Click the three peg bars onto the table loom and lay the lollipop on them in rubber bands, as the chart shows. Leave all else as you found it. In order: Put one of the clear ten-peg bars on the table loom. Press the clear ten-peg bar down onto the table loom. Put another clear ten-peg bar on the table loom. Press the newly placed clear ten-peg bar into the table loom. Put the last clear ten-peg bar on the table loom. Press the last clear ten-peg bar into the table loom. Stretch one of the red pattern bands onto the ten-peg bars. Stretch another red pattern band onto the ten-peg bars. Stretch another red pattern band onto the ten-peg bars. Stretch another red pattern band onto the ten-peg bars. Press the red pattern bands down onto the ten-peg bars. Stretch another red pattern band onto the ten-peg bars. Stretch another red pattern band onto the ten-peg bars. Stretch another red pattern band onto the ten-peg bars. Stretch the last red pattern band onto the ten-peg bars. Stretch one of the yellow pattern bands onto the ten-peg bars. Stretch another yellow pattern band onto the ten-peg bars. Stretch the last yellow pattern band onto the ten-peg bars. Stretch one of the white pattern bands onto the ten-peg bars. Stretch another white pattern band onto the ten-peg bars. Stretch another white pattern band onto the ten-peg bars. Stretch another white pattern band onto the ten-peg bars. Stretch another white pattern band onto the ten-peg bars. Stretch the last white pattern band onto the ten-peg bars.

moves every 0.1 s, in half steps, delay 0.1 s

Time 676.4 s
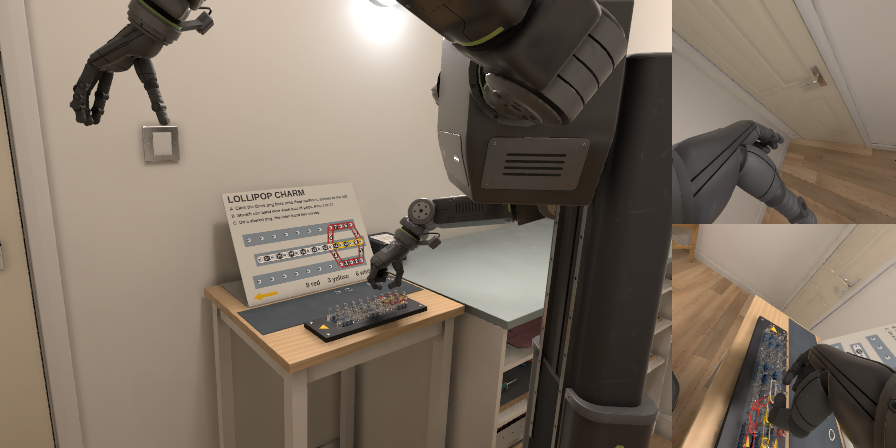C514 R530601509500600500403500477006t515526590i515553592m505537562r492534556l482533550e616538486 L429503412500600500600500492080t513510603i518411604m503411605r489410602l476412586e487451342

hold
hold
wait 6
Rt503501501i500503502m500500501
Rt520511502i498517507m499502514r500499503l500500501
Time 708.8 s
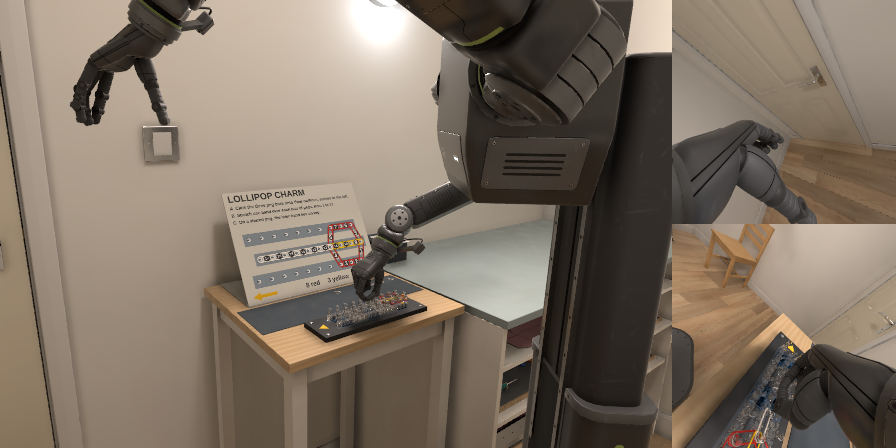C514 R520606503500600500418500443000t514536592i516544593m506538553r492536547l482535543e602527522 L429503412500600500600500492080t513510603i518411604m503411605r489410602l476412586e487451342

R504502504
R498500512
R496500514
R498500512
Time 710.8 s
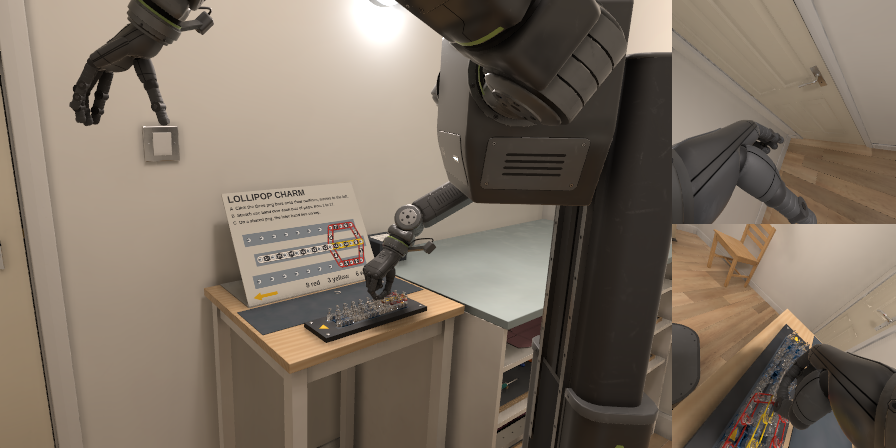C514 R527607509500600500418500443000t514536592i516545593m506538553r492536547l482535543e605521523 L429503412500600500600500492080t513510603i518411604m503411605r489410602l476412586e487451342

R494496512500526500500
R496494508502532502500
R498496502502534502500
R500500496502536500500
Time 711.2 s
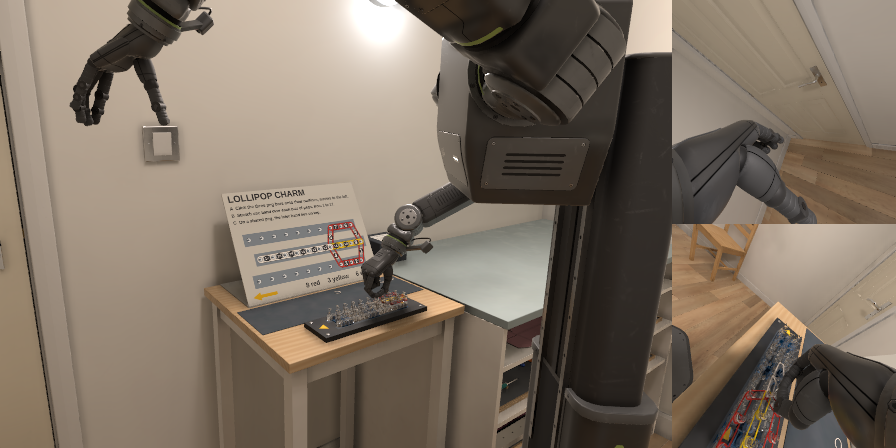C514 R526607511500600500412500453000t514536592i516545593m506538553r492536547l482535543e607523521 L429503412500600500600500492080t513510603i518411604m503411605r489410602l476412586e487451342

R502502492500532500500
R502502492500528500500
R502502494500518500500
R502504496
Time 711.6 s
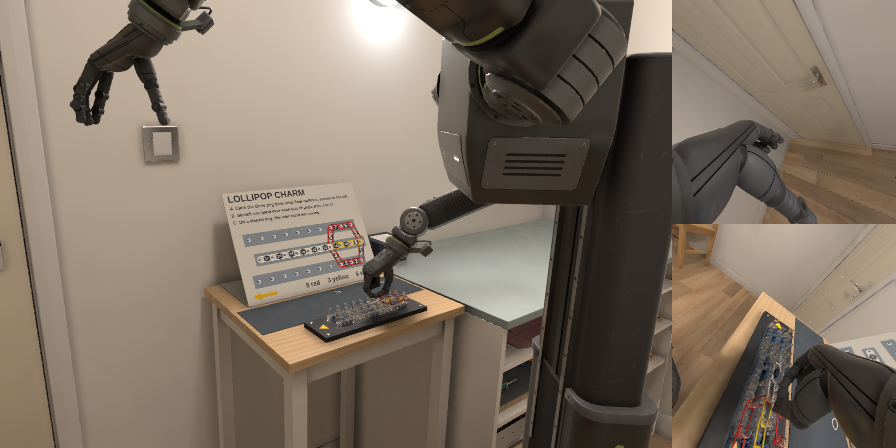C514 R525607511500600500404500471000t514536592i516545593m506538553r492536547l482535543e611527512 L429503412500600500600500492080t513510603i518411604m503411605r489410602l476412586e487451342

hold
hold
hold
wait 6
R500500496500504502500
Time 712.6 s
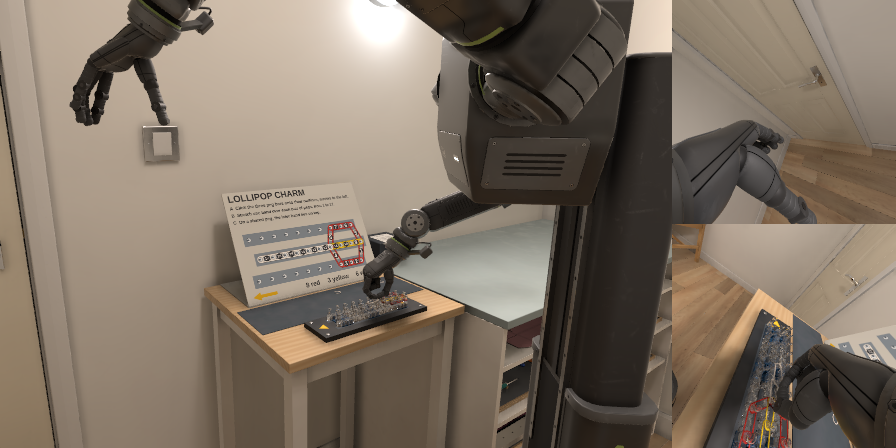C514 R525608510501600500403501475000t514536592i516545593m506538553r492536547l482535543e612529510 L429503412500600500600500492080t513510603i518411604m503411605r489410602l476412586e487451342

R496500492500508502500t501503497i501497497m500499502r500500501l500500501
R494500488500516502500t501495499i500503499m499500505r500498505l500499503
R494498486500524500500t500490500i499508499m499499508r500499505l501498506
R498498484500526500500t500490500i499508500m499499507r500499504l500499504
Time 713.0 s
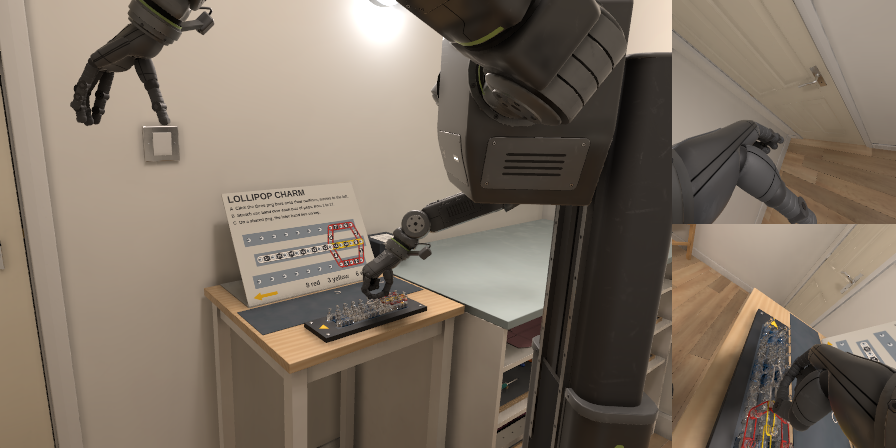C514 R525608510500600500402500480000t515535590i516545591m505537556r492535550l482534545e613531507 L429503412500600500600500492080t513510603i518411604m503411605r489410602l476412586e487451342

R500498482500526500500i499509501m500499504
R502498482502522500500i499506501m500500502r500500502l500500501
R504498486500516500500t500499500i499502501l500500501
R508496488500510500500i500499500
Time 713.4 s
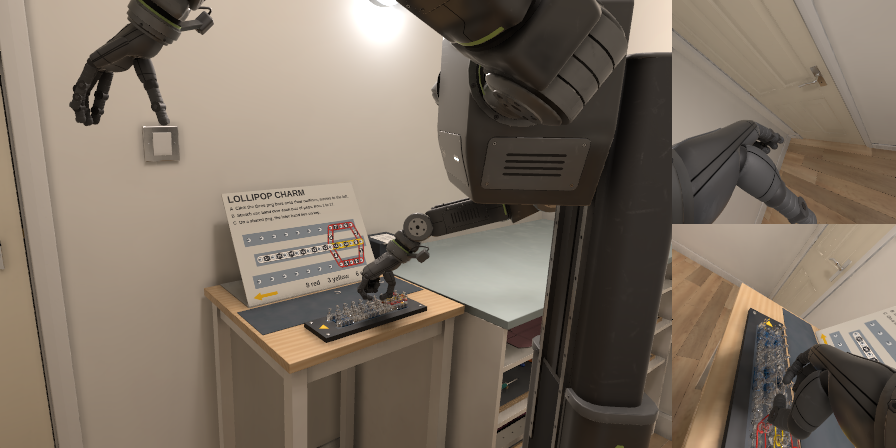C514 R524608507500600501400500494007t515526591i515555592m505537562r492535553l482533548e614536496 L429503412500600500600500492080t513510603i518411604m503411605r489410602l476412586e487451342

R510496490500504500500t500501500r500500502l500500501
R508494492500496500500
R506490494500490500500i500499500l501500501
R502484496500488500500r500499501
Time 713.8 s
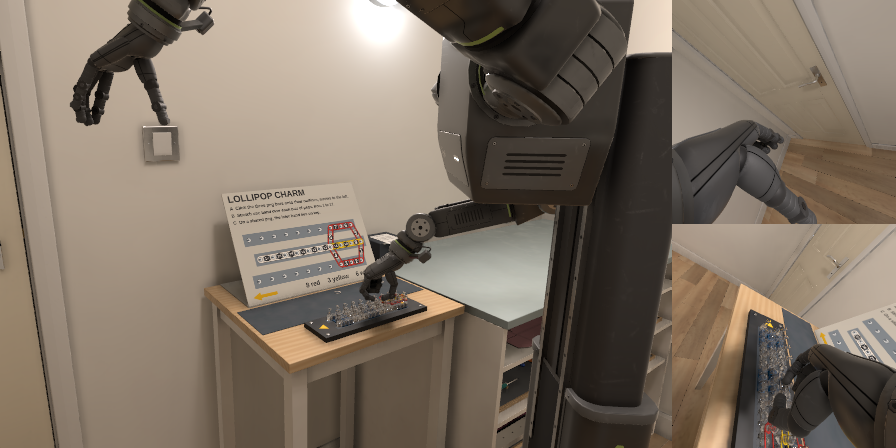C514 R526607505500600501400500496006t515527591i515553592m505537562r492535555l482533549e616536492 L429503412500600500600500492080t513510603i518411604m503411605r489410602l476412586e487451342

R500478498500488500500
R500476502500484500500
R500474502500480500500
R498478504500478500500
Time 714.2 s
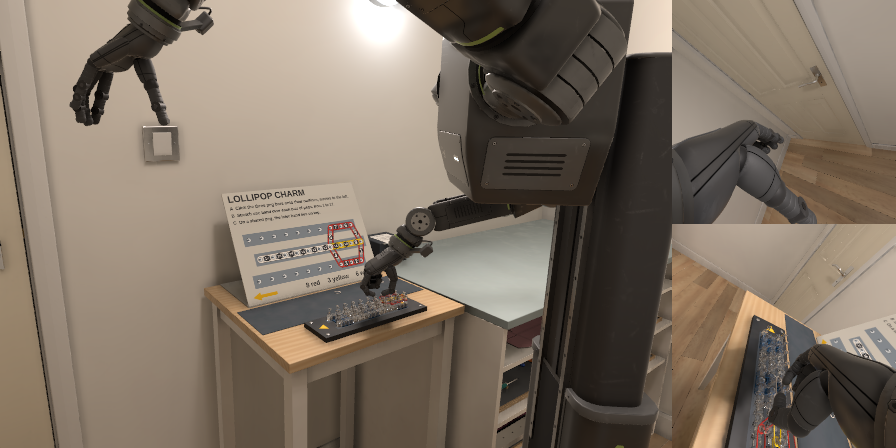C514 R525604505500600501401500488005t515527591i515553592m505537562r492534556l482533550e616533497 L429503412500600500600500492080t513510603i518411604m503411605r489410602l476412586e487451342

R498480502500478500500
R500486502500484500500
R500490500500488500500
hold
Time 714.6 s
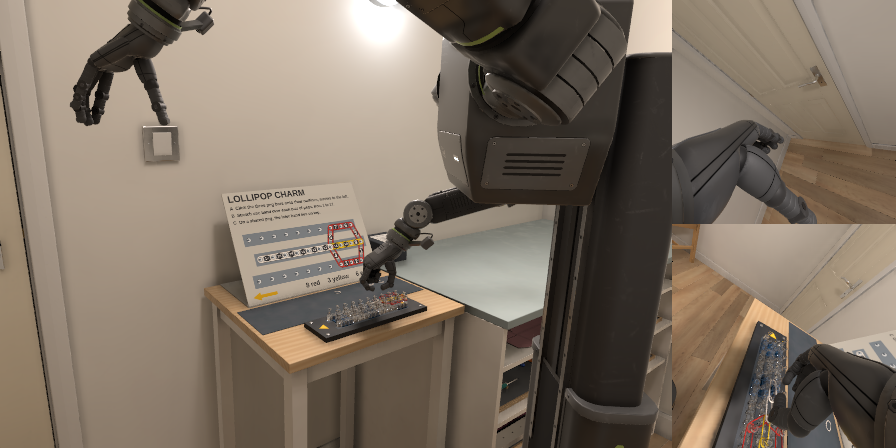C514 R525601506500600501403500477005t515527591i515553592m505537562r492534556l482533550e615529505 L429503412500600500600500492080t513510603i518411604m503411605r489410602l476412586e487451342

R502498500
hold
hold
hold
hold
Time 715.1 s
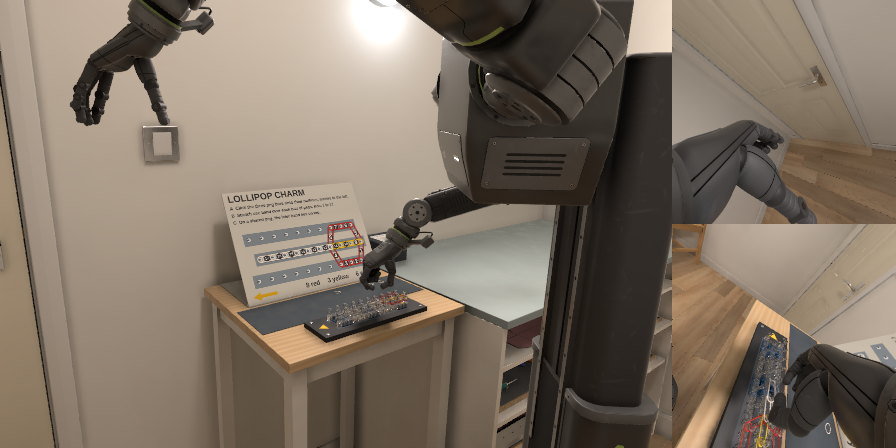C514 R525601506500600501403501475005t515527591i515553592m505537562r492534556l482533550e615528507 L429503412500600500600500492080t513510603i518411604m503411605r489410602l476412586e487451342

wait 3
Rt503501501i500502501m500500501
Rt520511501i498516507m500500512r500500504l500500501
Rt535525495i500542505m498524539r499506526l500499511
Rt537539484i504555496m498568538r495540545l494517534
Rt521546474i506550483m499586515r494577530l486551533
Rt501540474i507526487m501569490r495579505l482568511
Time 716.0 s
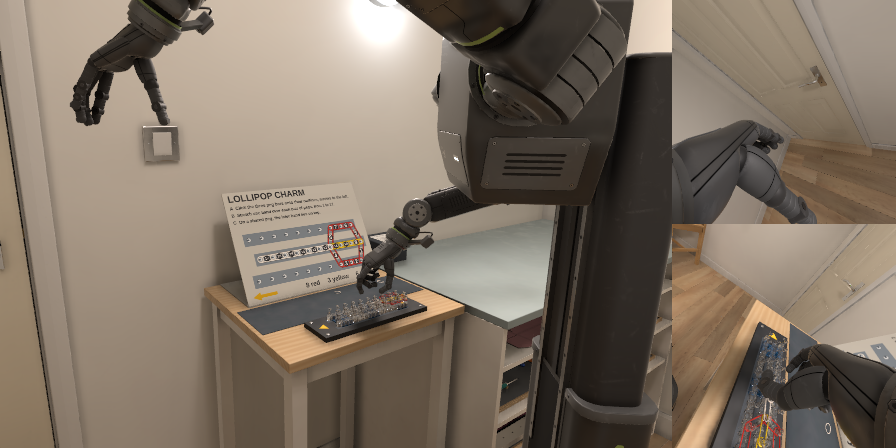C514 R525601506500600501403501475008t540540591i513580600m504543588r491534570l483532556e615528507 L429503412500600500600500492080t513510603i518411604m503411605r489410602l476412586e487451342

Rt489526482i505508494m501532484l487555491
Rt490511493i503499501m500507494l496522489
Rt494500503i502493506m500480511r500497502l500505496
Rt495491511i503489509m500433510r503455514l502486509
